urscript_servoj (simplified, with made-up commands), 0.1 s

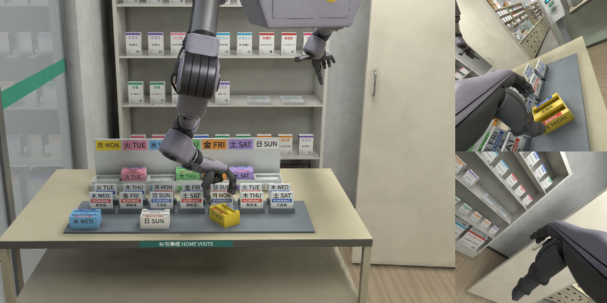R joints 65 13 7 124 25 -123, 768 -443 308, 25 -39 -89, 82 -40 41, 96, tips 15 -12 123, 26 105 124, 5 106 125, -16 106 122, -40 102 103. L joints -49 16 109 71 -52 -100, 69 194 89, 7 -18 -98, -33 92 -20, 64, tips 15 -7 124, 24 -87 125, 5 -87 125, -11 -40 66, -27 -38 59. Torso joints 805. Base. Camera -1412 593 700, 92 -26 -30, -27 -96 0
right: servoj([1.1374, 0.2267, 0.1212, 2.1640, 0.4396, -2.1442])
right: rq_move(0)
right: set_thumb([0.015, -0.012, 0.123])
right: set_index([0.026, 0.105, 0.124])
right: set_middle([0.005, 0.106, 0.125])
right: set_ring([-0.016, 0.106, 0.122])
right: set_little([-0.040, 0.102, 0.103])
left: servoj([-0.8610, 0.2757, 1.9077, 1.2329, -0.9029, -1.7418])
left: rq_move(84)
left: set_thumb([0.015, -0.007, 0.124])
left: set_index([0.024, -0.087, 0.125])
left: set_middle([0.005, -0.087, 0.125])
left: set_ring([-0.011, -0.040, 0.066])
left: set_little([-0.027, -0.038, 0.059])
set_torso([0.805])
set_base([0.000, 0.000, 0.0000])

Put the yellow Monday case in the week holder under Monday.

right: servoj([1.1365, 0.2267, 0.1230, 2.1660, 0.4399, -2.1458])
left: servoj([-0.8747, 0.2501, 1.9042, 1.2174, -0.9154, -1.7769])
left: rq_move(82)
